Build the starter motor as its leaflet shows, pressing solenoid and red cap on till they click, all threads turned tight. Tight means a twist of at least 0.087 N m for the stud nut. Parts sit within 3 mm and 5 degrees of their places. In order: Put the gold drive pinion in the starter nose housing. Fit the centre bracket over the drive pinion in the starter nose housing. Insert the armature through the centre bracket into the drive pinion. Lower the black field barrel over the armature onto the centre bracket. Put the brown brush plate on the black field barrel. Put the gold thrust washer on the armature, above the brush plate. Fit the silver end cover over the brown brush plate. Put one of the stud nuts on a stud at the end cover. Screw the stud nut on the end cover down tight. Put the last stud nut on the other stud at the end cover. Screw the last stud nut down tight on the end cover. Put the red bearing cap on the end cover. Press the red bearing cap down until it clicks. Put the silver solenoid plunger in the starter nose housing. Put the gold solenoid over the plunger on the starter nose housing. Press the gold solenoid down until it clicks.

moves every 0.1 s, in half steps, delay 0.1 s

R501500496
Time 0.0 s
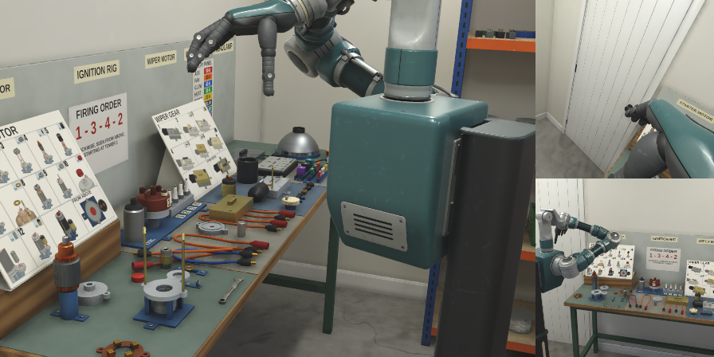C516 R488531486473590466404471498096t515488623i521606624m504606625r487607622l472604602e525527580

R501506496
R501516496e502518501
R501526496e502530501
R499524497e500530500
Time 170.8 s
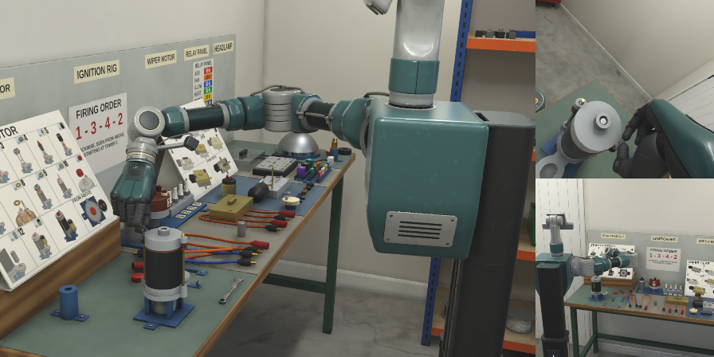C516 R440620550501600501474501403000t518534606i519555608m506544566r490540559l479540553e516564612

R502502501499592502500t500510495m500500497r500501498l500501499
R501502498499582502500e537478521
R501502498500578500500
R504502498500576500500m500501499r500501499l500501499
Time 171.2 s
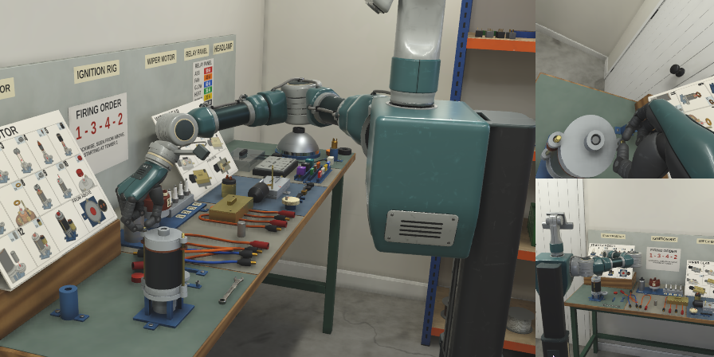C516 R440620551500600500423500436000t518534606i519555608m507544563r490541557l478541552e523560616

R504502498502576501500
R501502498502560501500
R501500496499532502500
Re506546499
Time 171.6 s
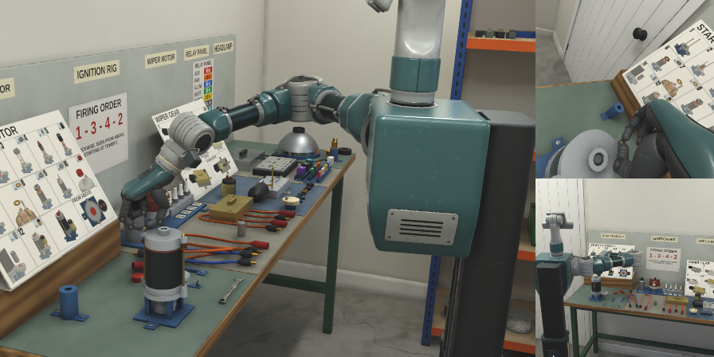C516 R440620551499600500404499471000t518534606i519554609m507545563r490542556l478541551e524559616

R501502496500502500500
hold
hold
R502498497500500500500
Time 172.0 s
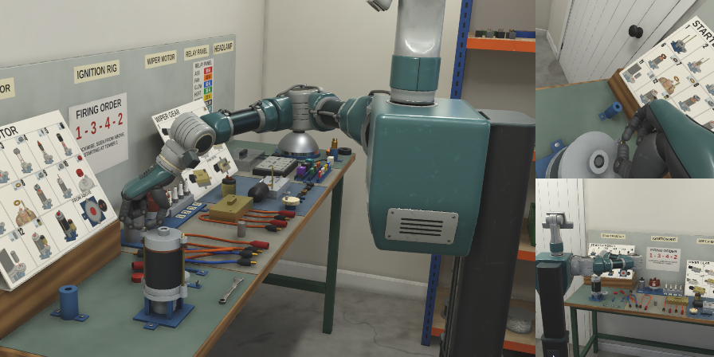C516 R440620551499600499404499472000t518534606i519554608m507545563r490542556l478541551e524565616

hold
hold
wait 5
R502500497t500507496i502492495r500501500
R501502496t500502499i501497499r500501500
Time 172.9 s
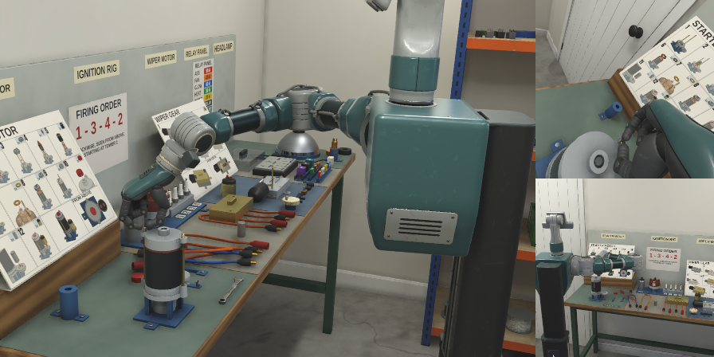C516 R440620551499600499404499472000t518534606i519554609m507545563r490542556l478541551e524565617

R501500496502494501500t500499500i500501500r500499500
R499500494502484501500t500498500i499502500r500499500
R499500494501460498500t500497500i499503500e503490502
R501500496501436498500t500497500i499503500
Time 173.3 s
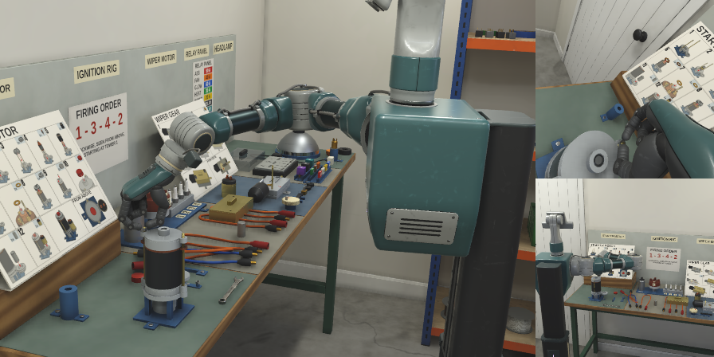C516 R440620551500600500409500459003t517532606i519556609m507545563r490542556l478541551e524564616

R499500497500422500500t500496500i499506500m500499502r500500502l500499501
R502500497500420500500t500499500i499506499m500499506r500500504l500499503
R502498494500420500500t500501500m500500507r500499503l501497504
R503498492500412500500t500502500m500500506r500499506l501499505
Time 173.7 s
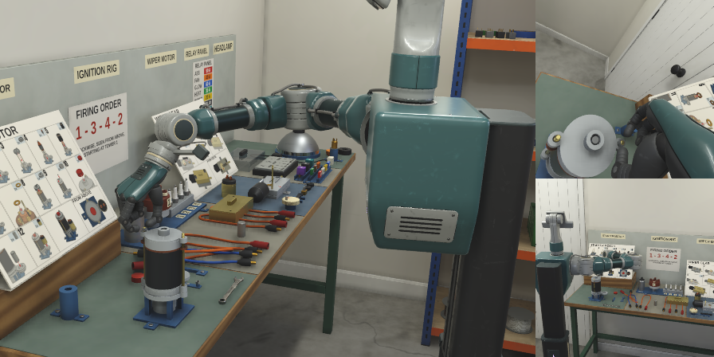C516 R440620551500600501444501417008t517530606i518562608m507544568r491541560l478540554e521565615

R504500491500402500500m500500506e442514465
R505498493500396500500m500500502r499500504l500500502e430510454
R505496493500394500500i500499500m500500502l500500502e426508445
R506498495498396499500m500500502r500500502e425506436
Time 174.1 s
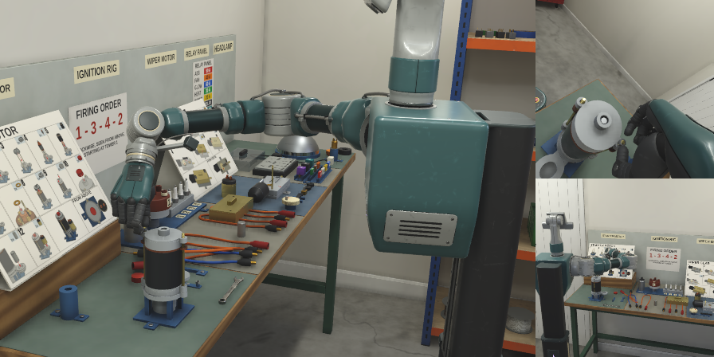C516 R440620550500600501514501401007t517531606i518563608m507544572r490541564l479539557e508568606

R509502494501398498500l500500502e426494432
R507502497501430498500e449492450
R504500498502470501500
R504500501502494501500
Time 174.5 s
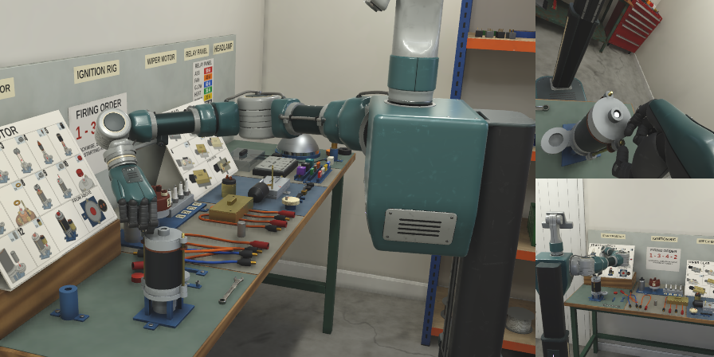C516 R441621549500600501560501420007t517531606i518562608m507543574r490541566l478539559e499567597

hold
Rt500501500i500498500
Rt500505500i501495500
hold
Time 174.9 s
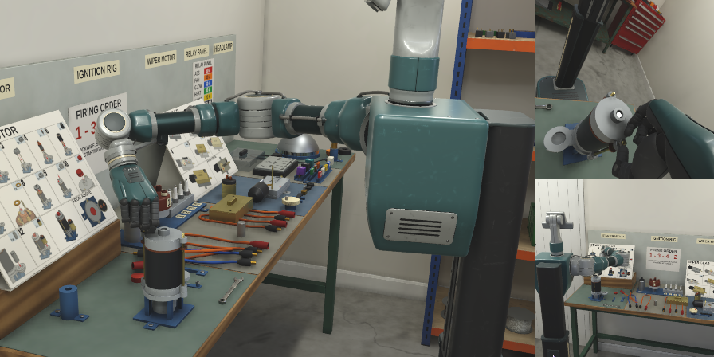C516 R441621550500600501560501420005t517532606i518561608m507543574r490541566l478539559e499567597

Ri501495500
Rt500498500i500495500
Ri500495500
Rt500500499i500499499
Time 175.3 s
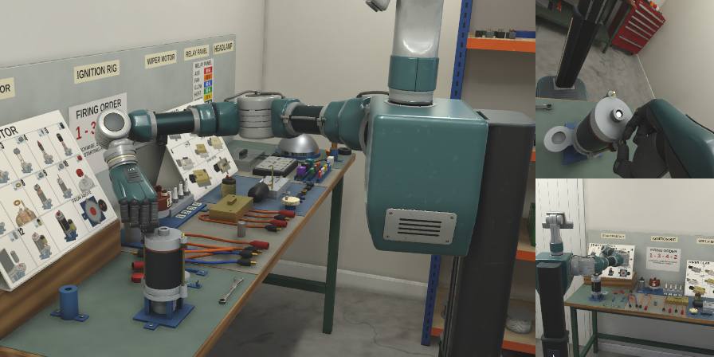C516 R441621549500600501560501420002t517532607i519555608m507544574r490541566l478539559e499566597

R501500498t501506497i501497497m500500498r500500498l501500499
Rt501511495i501494495m500500497r500500497l501500497
Rt501509496m500500497
R502498497500502500500t501510496i502491496m500500497r500500497l501500497
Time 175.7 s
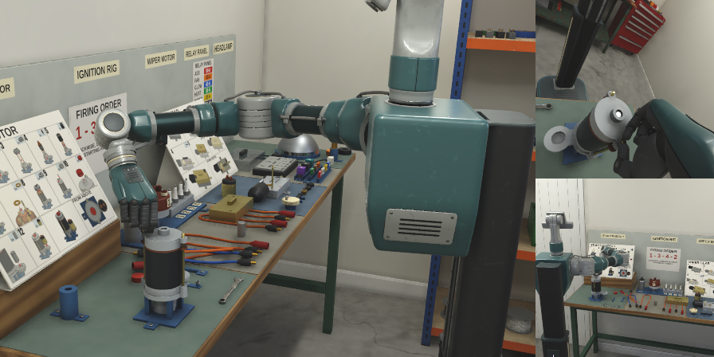C516 R441621550500600501560501420000t518534606i519555607m507544572r490541563l479539557e498567597

R501500498500534500500t501510495i502490495m500500497r500500497
R501500498500576500500t501511495i502489494m500500497l500500498
R502502501502600501500m500500497r500500497l500500498e566496563
R502502501500606500500
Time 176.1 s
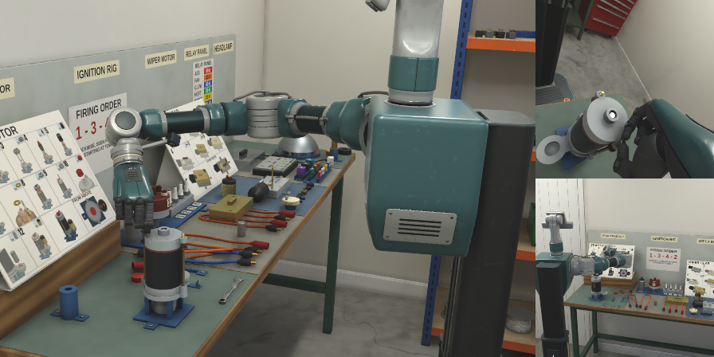C516 R440621550500600502520502402000t518534606i521555608m507544568r491540560l479539554e507567605

R502502501500606500500m500500497r499500497l500501498
R502502501499606502500
R503502499499598502500t502512494m500500497r500501498
R503500499499588502500m500501498l500501499e543478525
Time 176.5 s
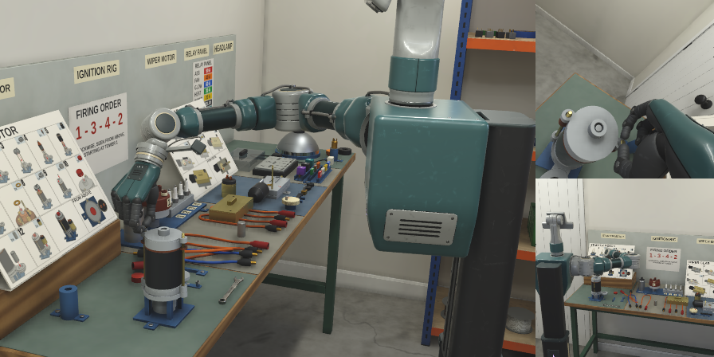C516 R440620551500600501448501414000t517534607i522555608m507544565r490540558l479540552e520564615

R503500499500580500500
R504502498502578501500m500501499r499501499l500501499
R504502498502578501500e513520506
R504500498499568502500e504544498
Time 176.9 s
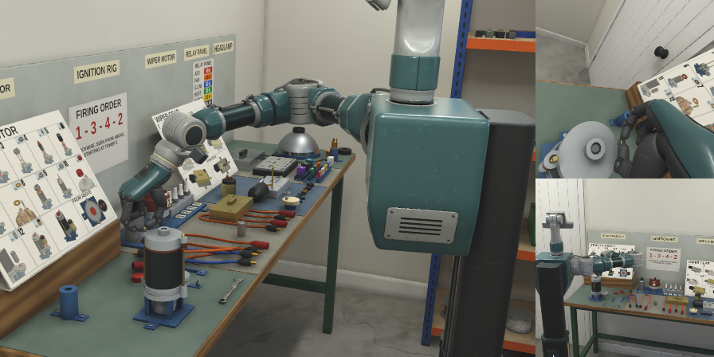C516 R440620551500600500410500456001t517534607i522555608m507545563r490542556l478541551e524562617

R502500497499540502500r500502499l500501500
hold
R501500496502502501500
hold
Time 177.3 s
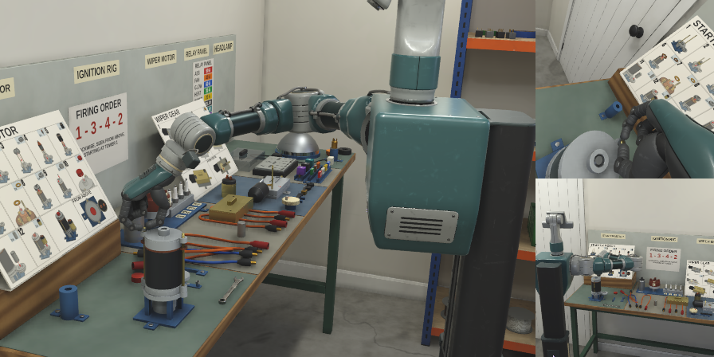C516 R440620551499600500404499472000t517534607i522555608m507545563r490543556l478542551e524566616

hold
R502500497
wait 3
R501500496t502509496i499491494
Rt501503498i500497498
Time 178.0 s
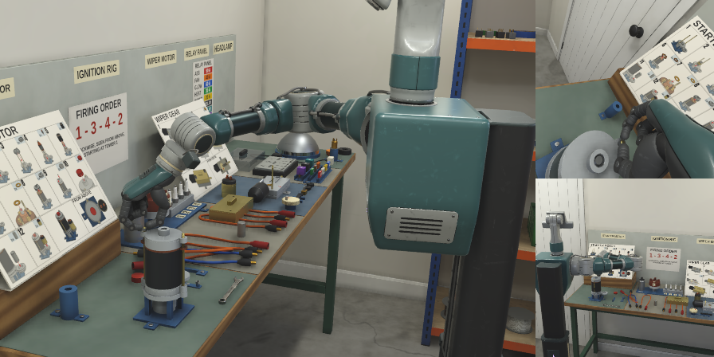C516 R440620551499600500404499472000t518534607i521555608m507545563r490543556l478542551e525566616

R499498494500494500500t500499500i501501500
R499498494500484500500t500498500
R499498494500460500500t500498500i501503500e503490502
R501500496500436500500t500497500i500503500
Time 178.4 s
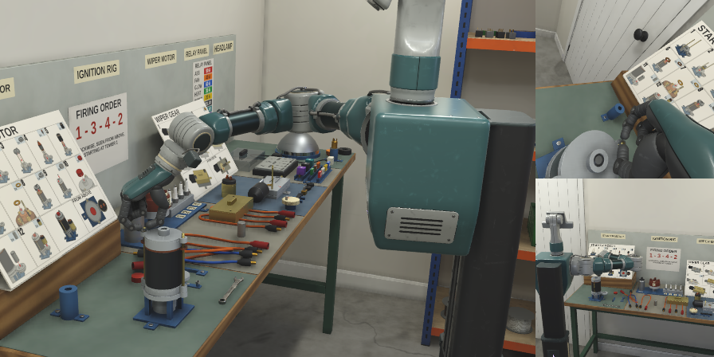C516 R440620550500600500409500459003t518532607i522556608m507545563r490543556l478542551e525565616

R501500496500424500500t500496500i500506500m500499502r500499501l500499501
R501498496500418500500t500496500i499506500m500499505r500500503l500500503
R502498494500416500500t500499500i498504500m500498507r500499504l500499504
R503498492500408500500t500502500i498502500m500499507r500496505l501498506
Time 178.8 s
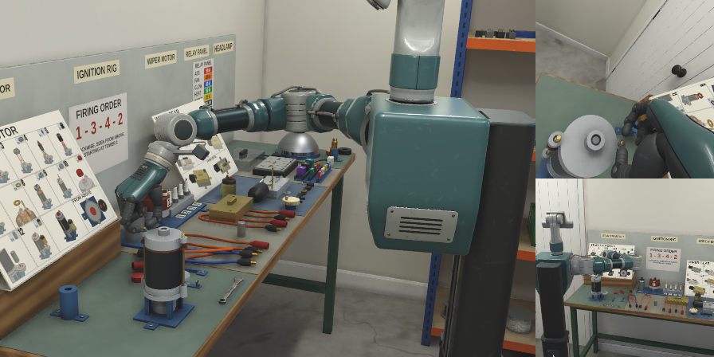C516 R440620550500600501446501416010t518528607i521562608m507544568r490543559l478542554e521567614

R506500492500400500500t500503500i497500500m500500506r500498506l501498504e444514464
R505498493500396500500r500500504l501500502e432508454
R505498493500396500500r500501503l500500502e425504443
R506498495500396500500r500500502e427504437
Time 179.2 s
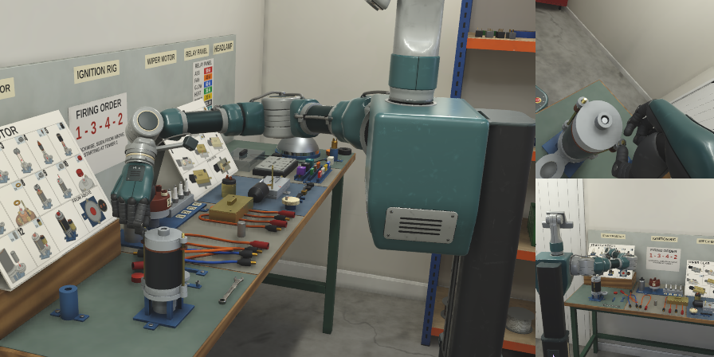C516 R440620550500600501515501401007t518531607i518562608m507543573r490541564l478540558e508569605

R506502495500400500500e430492435
R505500496501434498500l501499501
R504498498503472499500
Rm499500501
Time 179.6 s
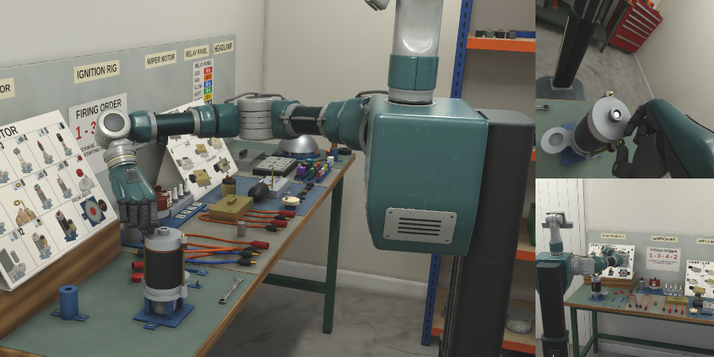C516 R441621549501600501560501420007t518531607i518562608m507543574r490540566l479539560e498567596

hold
hold
hold
Rt500505500i501495500
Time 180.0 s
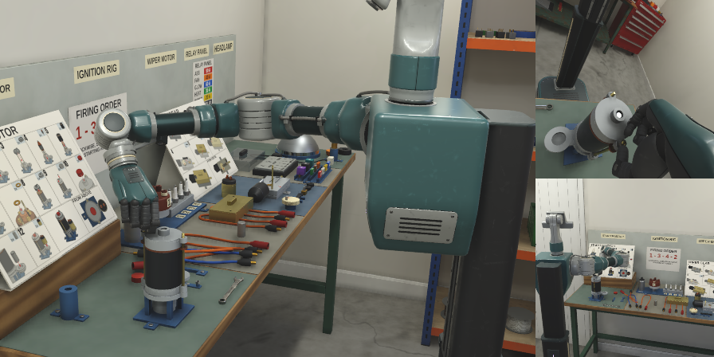C516 R441621549500600502560501420006t518531607i518562608m506543574r490540566l479539560e498567596

hold
Rt500503500i500495500
Rt500498500i500495500
Ri500495500
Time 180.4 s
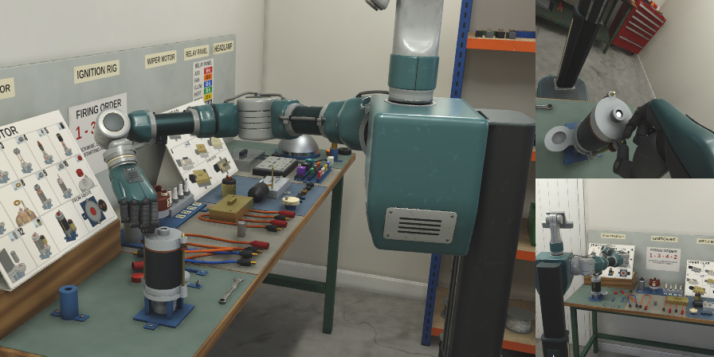C516 R441621550500600502560501420002t517534607i518557608m506543574r490540566l479539560e498567596

Ri501494499
Rt501503498i501497498m500500499l500500499
Rt501508496i501495495m500500497r500500497l500500498
Rt501512494i502492493l501500497
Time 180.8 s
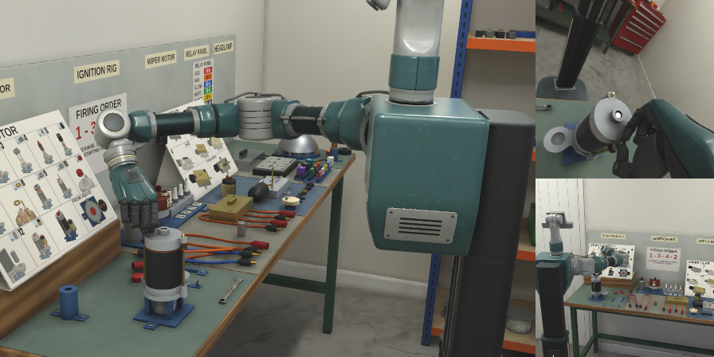C516 R441621549500600502560501420000t518533606i519554608m506543573r490540565l479539559e498567596

Ri502491494m500500497r500500497
R502500497500520500500t501511495i501489494m500500497r500500497l501501497
R499500497500560500500m501500497
R498502499499592502500m501500497r500500497l500500498e560500558
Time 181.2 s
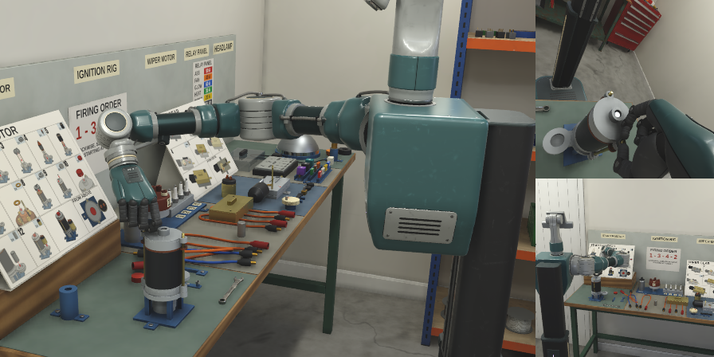C516 R441621550501600502544501410000t518534606i520554608m506543569r490540561l479540555e502568600

R497502501501606503500m500500497r500500497l500500498
R497502501502608501500
R497502501500606500500m500500497r500501497l500501498
R499502502499600502500
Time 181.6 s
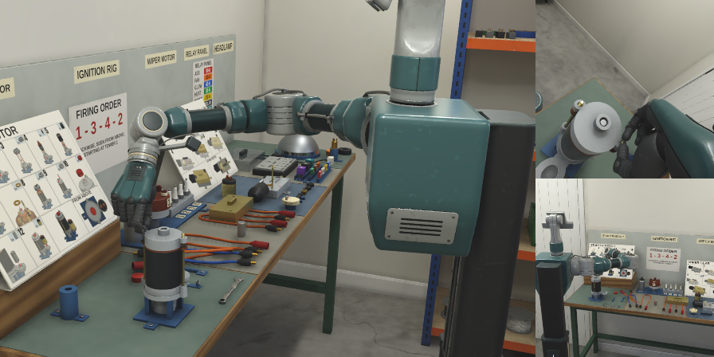C516 R440620550501600502470502405000t518534607i519554608m506543566r490540558l479540553e516566612

R500502500499590502500e550480530
R500502500499582502500m500501498r499501499l500501499
R500502500499580502500
R500502500502580501500e516512509
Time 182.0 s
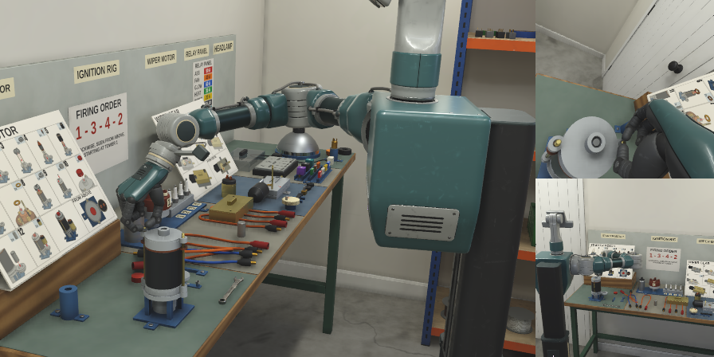C516 R440620551500600500420500440000t518534607i519554608m507544563r490542556l478541552e524563616

R501502498502576501500t501511494r500502499l500501499e504540498
R500502500502550501500
R501502498500522500500
R499502497
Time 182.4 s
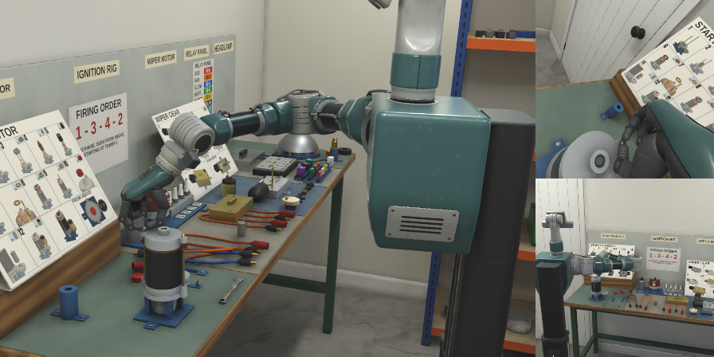C516 R440620551499600499404499472000t518534607i519554608m507544563r490543556l478542551e524567616

hold
R501500498500500500500
hold
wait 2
R502498497500500500500
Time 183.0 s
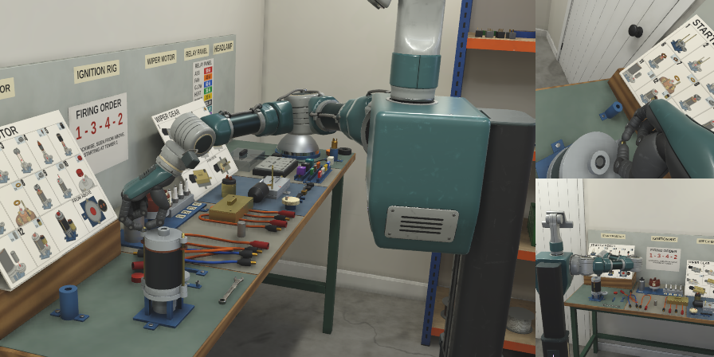C516 R440620551499600499404499473000t518534607i519554608m507544563r490543556l478542551e525568616

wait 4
Rt501506497i501495497
Rt500499500i500499500
Ri500501500
Rt500498500i500502500
Rt500497500i500503500
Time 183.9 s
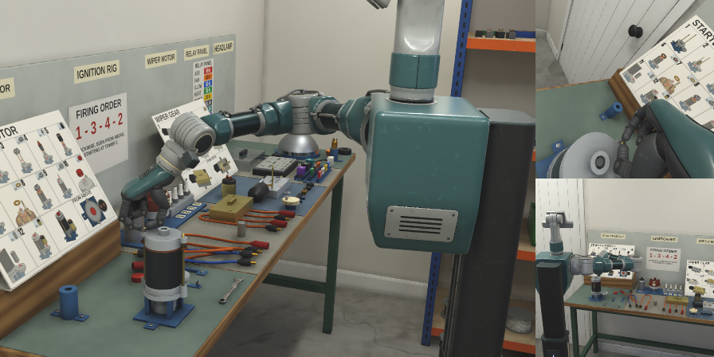C516 R440620551499600498404499473001t517533607i519555608m507544563r490543556l478542551e525568616

Rt500497500i499504500m500500501
Ri499507500m500499505r500499502l500499501
Rt500501500m500498507r500498506l500498503
R501500498m500499507r500498504l500498505
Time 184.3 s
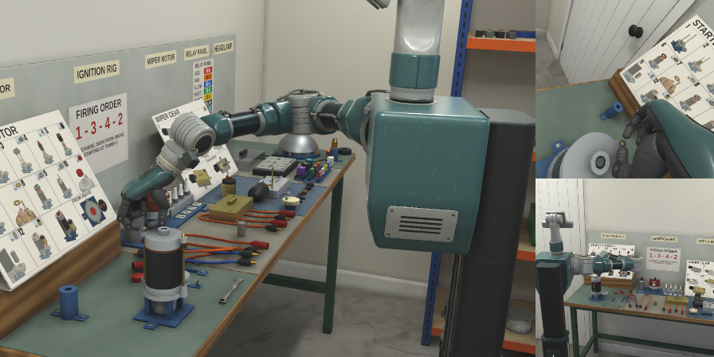C516 R440620551499600499404499473007t517530607i518561608m507544566r490543557l478542551e525568616

Rm500500506r500498506l501499503
Rr500499505l502498503
R501500498502498501500m500501503r500499505l501498503
R501500496503480499500r500500502e501488503
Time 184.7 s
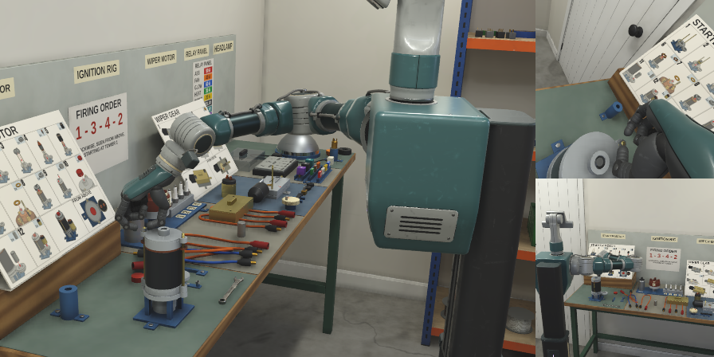C516 R440620551499600499404499473007t517531607i518563608m507543573r490540564l479539556e525568616

R501500496503450499500r500500501l500500502
R499496494500428500500
R501498496500420500500
R501498496500418500500l500501501
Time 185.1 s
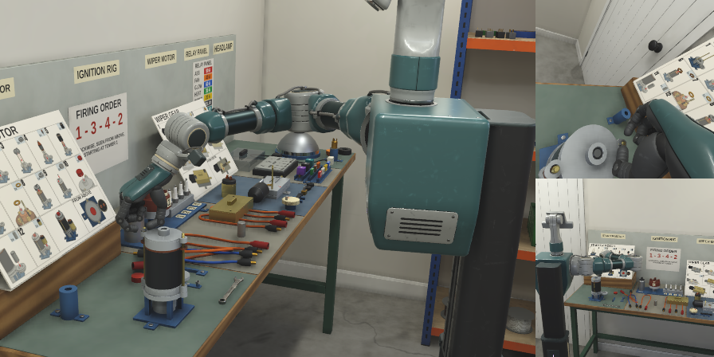C516 R440620551500600500421500439007t517531607i518563608m507544574r490540566l479538559e524566616

R502498494500414500500
R503498492498406499500
R504498491498400499500e442514460
R506500492500396500500e432508451
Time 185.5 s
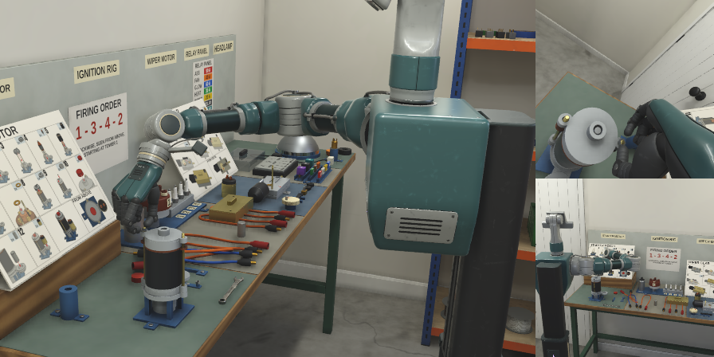C516 R440620550501600501473501404007t517532607i518563608m507544574r490540566l478539559e515569610

R506500492499396502500e428506443
R506502495500396500500e425498436
R505500496500406500500e429488437
R504500498503442499500
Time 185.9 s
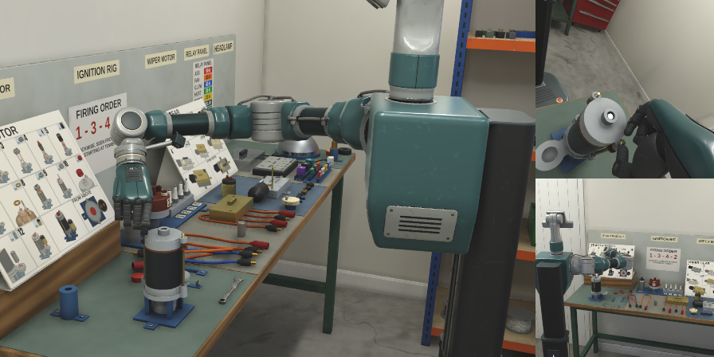C516 R441621549500600501545501411007t517532607i518563608m507544574r490540566l478539559e500569598

R504498498503478499500
hold
hold
hold
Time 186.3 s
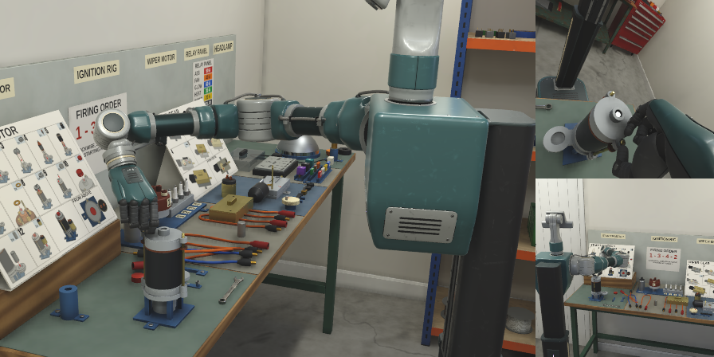C516 R441621549500600501560501420007t517532607i518563608m507544574r490540566l478539559e498568596

R502500497500500500500i500499500
Rt500505500i501494500
hold
Rt500502500i501494500
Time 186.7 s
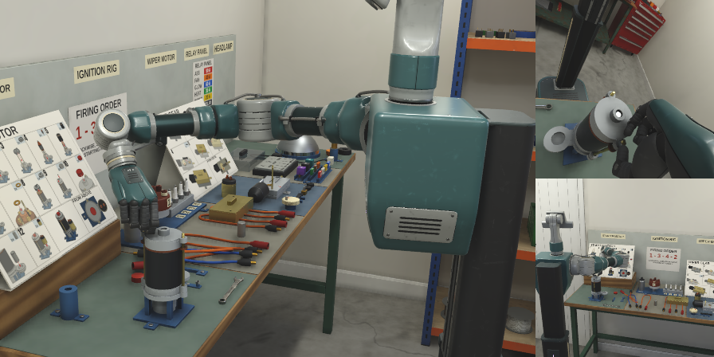C516 R441621549500600501560501420003t517533607i518560609m507544574r490540566l478539559e498568596

Rt500498499i500494499
Ri500494499
Rt500501499i500498499
Rt501506497i501495496m500500498r500500498l501500498
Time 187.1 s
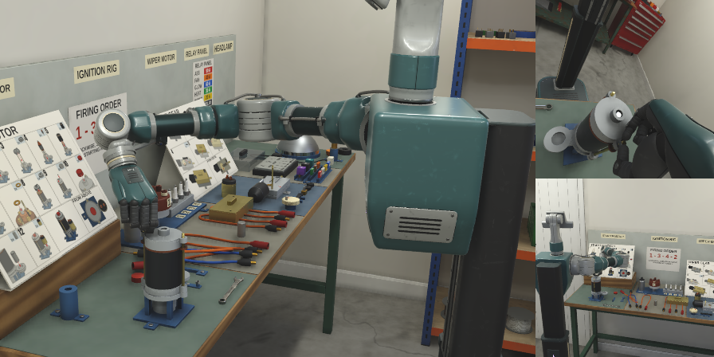C516 R441621549501600501560501420002t517532606i519554608m507544574r490540566l478539559e498568596

Rt502510495i502492494m500500497r500500497
R501500498500526500500t501508496i501493495m500500497l501500497
R499500497502568501500t501509496i502490494m500500497r500500497
R500500500502598501500m500500497r500500497l500500498e569502562
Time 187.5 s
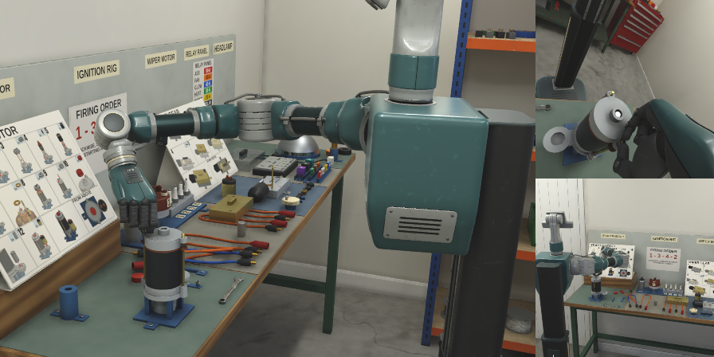C516 R441621549501600502549501413000t518534606i519555608m507544571r490540563l479539557e502569600

R500500500499608502500t500510496i502489494m500500497l500500498
R500502500499606502500t501510495m500500497r500500497l500501498
R500502500499604502500e566482548
R502502501500598500500m500500497r500501497l500501498
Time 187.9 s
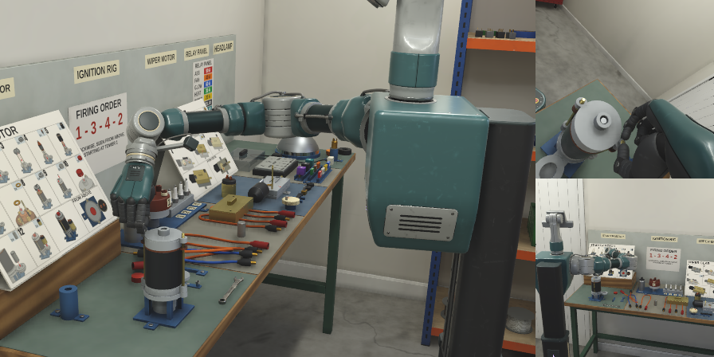C516 R440621550500600501476501403000t518534606i521554608m507544567r490540560l479540554e517567612

R503502499500590500500
R503502499499582502500i500489493m500500497l500501498
R504502498501580503500e524500511
R504502498502580501500m500501498r500501499e514522505
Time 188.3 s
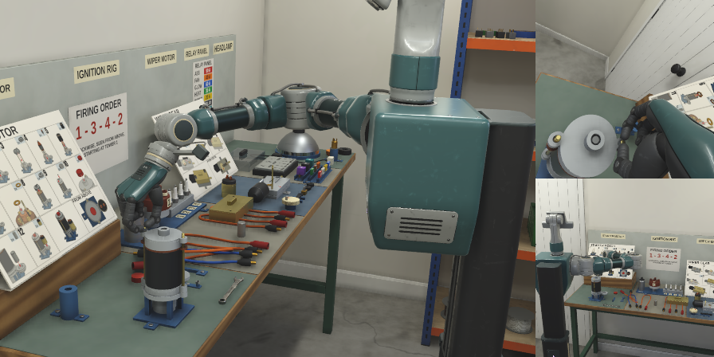C516 R440620551500600500423500436000t518534606i519554608m507544564r490541557l478541552e524564616

R501502498500572500500e506538499
R501500498499544502500
R499500497502518501500r499501499l500501499
hold
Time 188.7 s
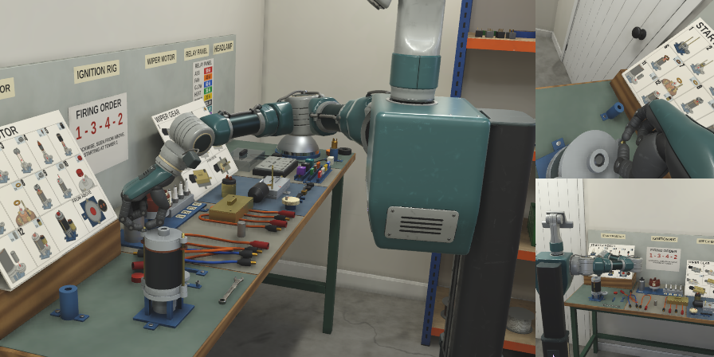C516 R440620551499600499404499472000t517534606i519554609m507545563r490542557l478541552e525569616

hold
R501500498500500500500
hold
hold
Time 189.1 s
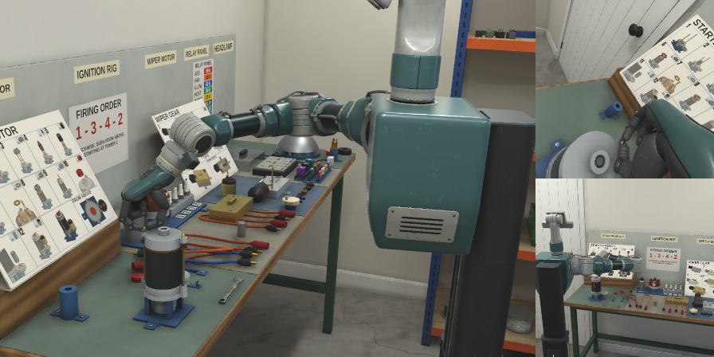C516 R440620551499600499404499473000t517534606i519554609m507545563r490542556l478542551e525569616

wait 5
Ri502490493r500501500
R501500496500498500500t501504498i501495497
R499500494500494500500t499500500i499500500r500499500
R500498493500484500500t500499500i498501500r500499500
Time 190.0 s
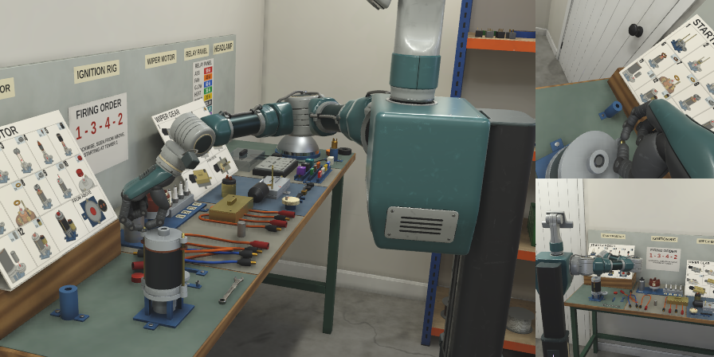C516 R440620551499600499404499472000t518534606i520554608m507545563r490543556l478542551e525569616

R500500493500458500500t500498500i499502500e505490503
R499500494500432500500t500497500i499503500
R501500496500420500500t500495501i499505500
R502498494500418500500t500495501i499507500m500499505r500499502l500498503
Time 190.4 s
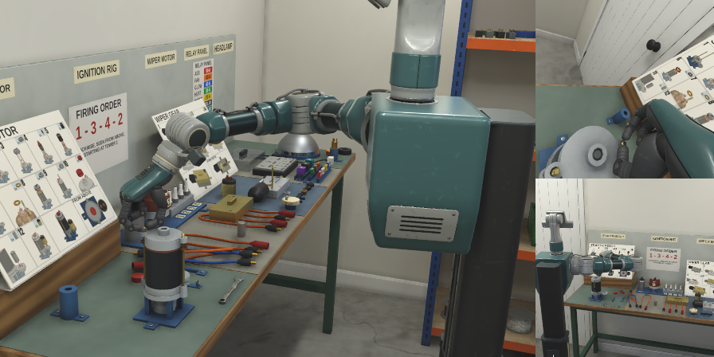C516 R440620550500600500420500441005t517531607i518557608m507545563r490542556l478542551e524567616

R502498494500416500500t500498500m500499506r500499506l501497505
R502498494500408500500t500502499m500500506l501497505
R505498493500400500500t500504499m499500506l501499505e443512463
R506498492500396500500i500500499m499500505r500500502e431508452
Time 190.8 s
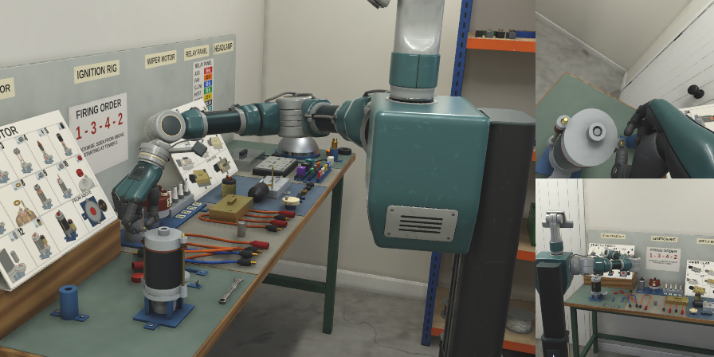C516 R440621550501600501470501405009t517529607i518563608m507544569r490541561l479539556e515570610

R505498493500394500500m500499504r500500502l500500503e426506442
R506500495500394500500m500500502r500500502e423498435
R506500495500402500500r500500502e434488437
R505500496500438500500r500500502e456490458
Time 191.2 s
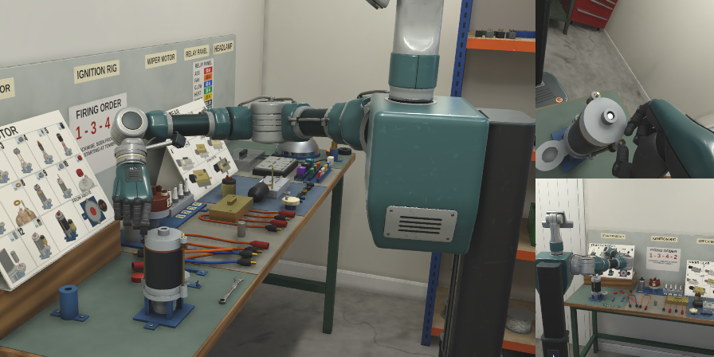C516 R441621549500600501544501410006t517532606i518563608m506543574r490541564l478539559e501570598

hold
R504500501503496499500
hold
hold
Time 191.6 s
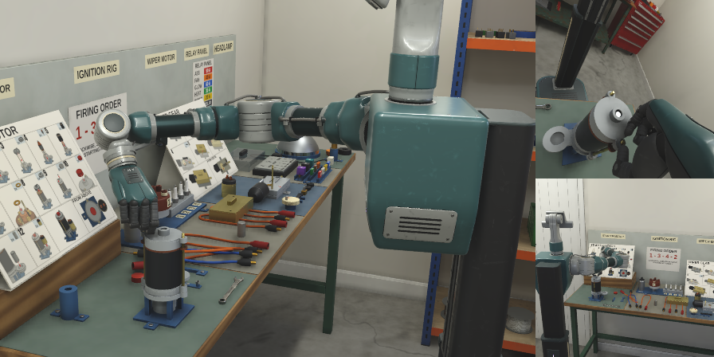C516 R441621549500600501560501420007t517532606i518563608m506543574r490540565l478539559e499569596

Rt500502500i500497500
Rt500504500i500495500
Rt500504500
Rt500499500i500495500
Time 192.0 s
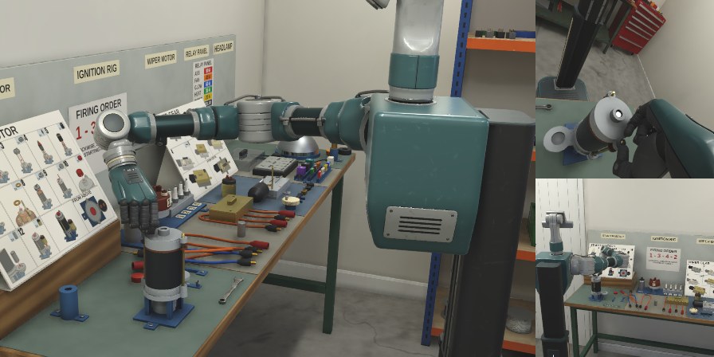C516 R441621549500600502560501420003t517533607i518560608m506543574r490540566l478539559e498569596

Ri500495500
Ri501495500
Ri501495500
Rt500502499i500498499
